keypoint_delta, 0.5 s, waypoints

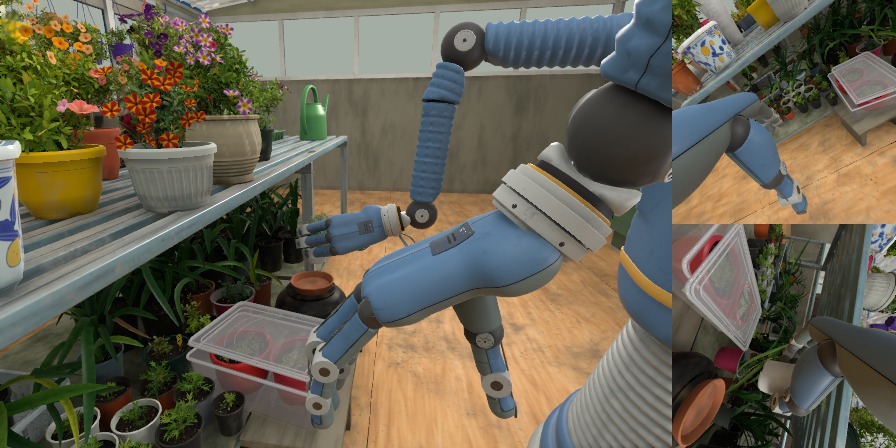R -53 385 1015, -63 38 68, -75 -7 -66, 71, tips 26 24 198, 37 120 199, 7 123 200, -22 121 193. L 84 295 332, 0 100 0, 99 0 -16, 154, tips 26 17 196, 37 -167 198, 7 -168 200, -22 -169 194. Camera 712, 0 30 95, 100 1 0

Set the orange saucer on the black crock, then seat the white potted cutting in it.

R471572614504499497519501525t500511499i500495499m500495499r500500500 L500500501500500499500500499
